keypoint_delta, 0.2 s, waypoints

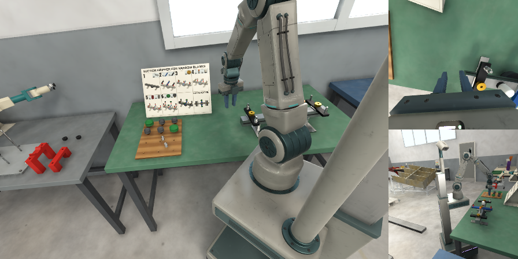R 136 494 788, 1 100 0, 93 -1 36, 29. Base. Camera 1451, -6 63 77, 100 9 0

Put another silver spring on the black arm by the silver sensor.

R440509503499500501499500501 B500500500
